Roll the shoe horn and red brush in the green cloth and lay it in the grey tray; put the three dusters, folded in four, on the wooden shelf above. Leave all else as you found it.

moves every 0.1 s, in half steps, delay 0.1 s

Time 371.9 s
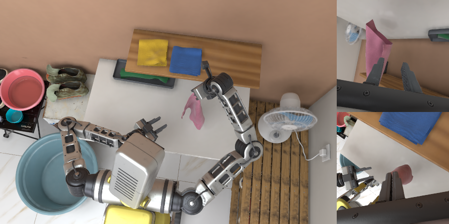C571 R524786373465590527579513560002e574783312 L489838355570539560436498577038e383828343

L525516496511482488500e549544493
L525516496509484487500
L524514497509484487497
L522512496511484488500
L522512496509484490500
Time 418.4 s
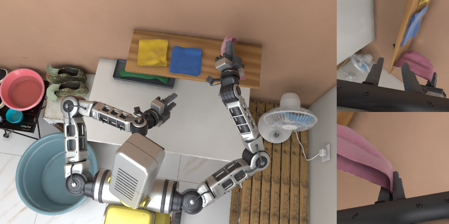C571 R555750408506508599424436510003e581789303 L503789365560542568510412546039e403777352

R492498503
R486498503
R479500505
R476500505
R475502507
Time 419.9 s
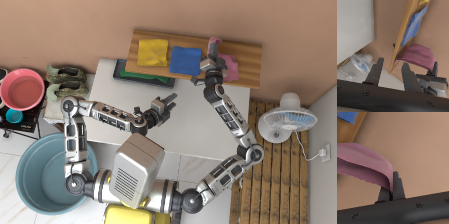C571 R541759411504510599430429510003e577792309 L503789365560542568510412546039e403777352

R493528502498500509500
R493528502496500507500
R496526502496500507500
R497522500497498506500
R500516500499498504500
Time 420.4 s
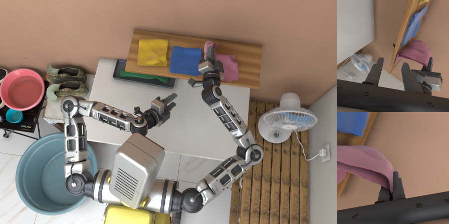C571 R539767412503513599435425512003e578796309 L503789365560542568510412546039e403777352

R500510500499500504500
R500506500
hold
R500502500
hold
hold
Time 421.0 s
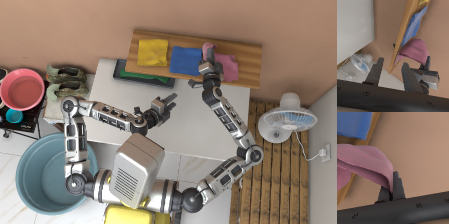C571 R539769412503514599437423512003e578797309 L503789365560542568510412546039e403777352

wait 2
R504502498
R508504500499500501500
R514506499497500503500
R518508498497500503500
R521512498497500506500
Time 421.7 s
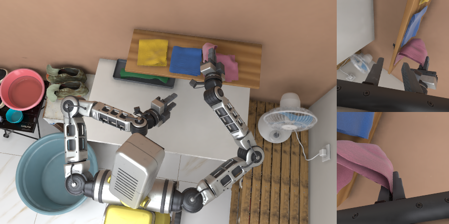C571 R541770411503515599438423513003e579797308 L503789365560542568510412546039e403777352

R523514499498500509500
R525514499498500509500
R528516499496500510500
R527518500496500510500
R524518500496500513500
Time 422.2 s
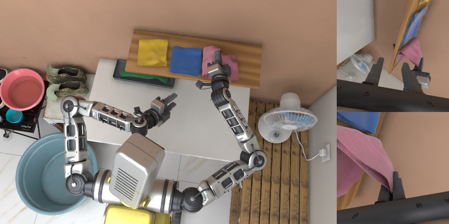C571 R549774411501518598445418516003e582799303 L503789365560542568510412546039e403777352

R524518500496502513500
R524518500495502514500
R524516500497502516500
R526516502495504517500e507498490
R526518502494504519500
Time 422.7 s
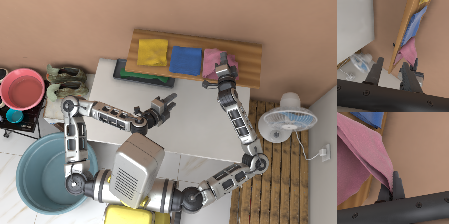C571 R555778411500521598456412519003e583801301 L503789365560542568510412546039e403777352

R526516502495504520500
R527516500495504520500
R527516500495504520500
R524514500494504519500
R524514500495504517500
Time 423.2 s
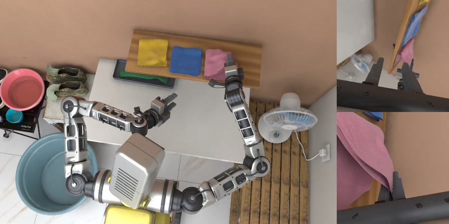C571 R562783411499526597473407525003e585801299 L503789365560542568510412546039e403778351

R523512499497504516500
R521508500498504511500
R516506501498504509500
R508504500499502507500
R506502500499500504500
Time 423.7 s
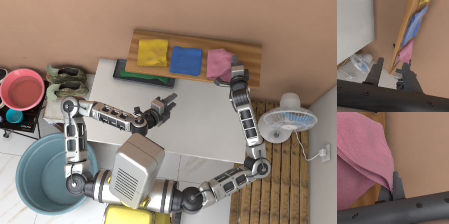C571 R567785411499529596485405529003e585802297 L503789365560542568510412546039e403778351

hold
hold
R500502500
hold
hold
R500502500499500501500
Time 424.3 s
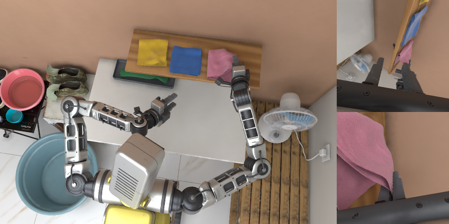C571 R567786411499529596486405529003e585802297 L503789365560542568510412546039e403778351

R501502499500502503500
R504506496500502503500
R507510495500502506500
R507512495499502507500
R507512493500502506500
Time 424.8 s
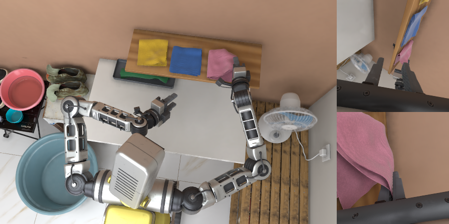C571 R568788411499530596490405529003e586803296 L503789365560542568510412546039e403778351

R504514490500500506500
R504514490502500507500
R504512490503502506500
R502512489504502504500
R501512490504502504500
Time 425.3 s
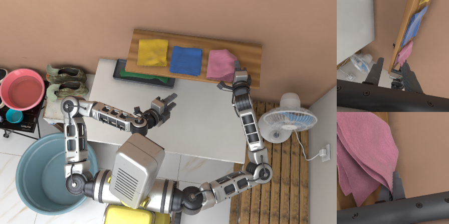C571 R569791408499527596495404527003e588805291 L503789365560542568510412546039e403778351

R501512490504500504500
R502510491506500503500
R502510491
R501508496503500500500
R501506499501500501500
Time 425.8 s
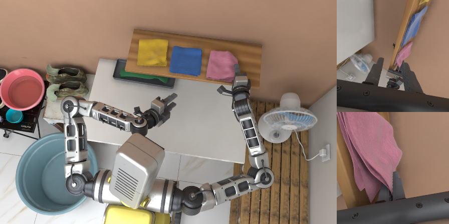C571 R570794406499524597497403524003e589806288 L503789365560542568510412546039e403778351

R500504500501500501500
R500500500
hold
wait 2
R500498500
R500494500501500499500
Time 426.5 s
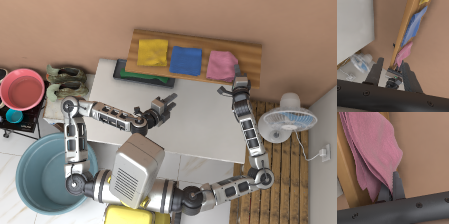C571 R570794406499523597498403523003e589807287 L503789365560542568510412546039e403778351

R500488500503500497500
R499482501504502496500
R497478503505502494500
R497476503508500494500
R499474504508500494500
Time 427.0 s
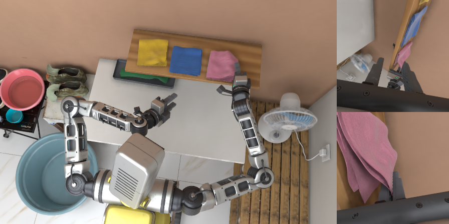C571 R570790406500520598494402520003e589807288 L503789365560542568510412546039e403778351

R497474506510502492500
R496476507511502491500
R496476507511502491500
R496478510514504491500
R495478512515504489500
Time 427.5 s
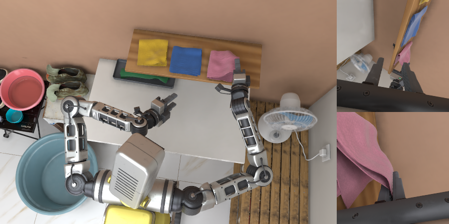C571 R569783408503510599487401511003e588807290 L503789365560542568510412546039e403778351

R495482512515504489500
R496482510511504491500
R496488507508502494500
R499492504507502495500
R500498503
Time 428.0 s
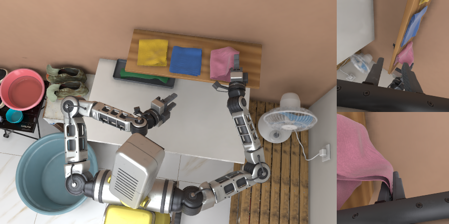C571 R568779410506499600479402501003e586809293 L503789365560542568510412546039e403778351

hold
R500500500
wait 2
R501500501
R502500504497502500500
R503502508497504500500
R503502511496506502500
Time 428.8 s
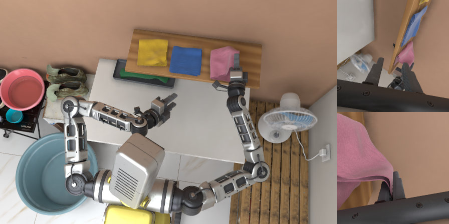C571 R568779411508499600479402501003e586809294 L503789365560542568510412546039e403778351

R508502512494508503500
R508502512493508505500
R508506512493508505500
R508508510493508505500
R507508507492508506500
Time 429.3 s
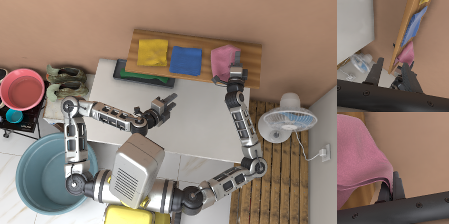C571 R570780414514505599482402508003e584809299 L503789365560542568510412546039e403778351

R507508504492506509500
R507512504492504512500
R509516502491506513500
R509518502489506512500
R506518500488504510500
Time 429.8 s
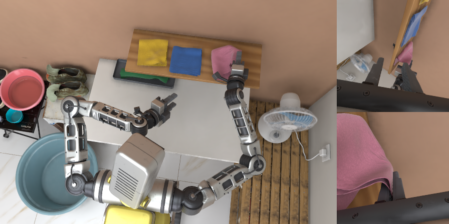C571 R572783415519515597492402517003e582808301 L503789365560542568510412546039e403778351

R503516497486500509500
R498516493486498506500
R498516487485494508500
R496514480485492508500
R498512479490490508500
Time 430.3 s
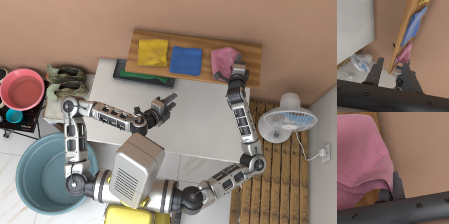C571 R572788414516529595500404529003e582806301 L503789365560542568510412546039e403778351

R496512480495490506500
R495512482499490504500
R495512482503488503500
R496514483507488501500
R495512485510490501500e514504467
